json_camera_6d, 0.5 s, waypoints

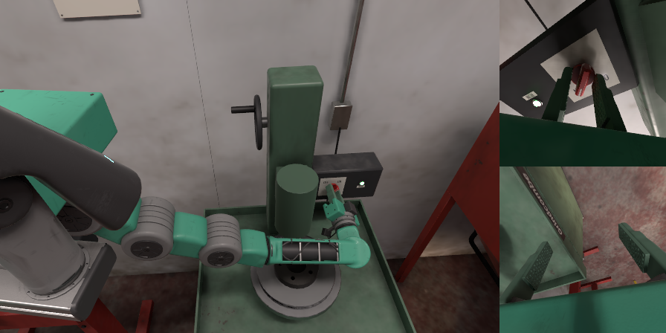R 64 544 665, 4 73 68, -12 68 -72, 104. L 276 72 1018, -5 -68 73, -73 -48 -49, 31. Base. Camera 1034, -3 -73 -68
{"right": {"position": [0.064, 0.544, 0.665], "rotation": [0.992, 0.056, -0.115, -0.122, 0.679, -0.724], "gripper": 0.104}, "left": {"position": [0.276, 0.072, 1.018], "rotation": [-0.680, 0.559, 0.475, -0.732, -0.477, -0.486], "gripper": 0.031}, "base": [0.000, 0.000, 0.000]}

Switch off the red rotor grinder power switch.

{"right": {"position": [0.064, 0.543, 0.665], "rotation": [0.992, 0.056, -0.115, -0.122, 0.679, -0.724], "gripper": 0.104}, "left": {"position": [0.276, 0.072, 1.018], "rotation": [-0.680, 0.560, 0.474, -0.732, -0.478, -0.486], "gripper": 0.001}, "base": [0.000, 0.000, 0.000]}
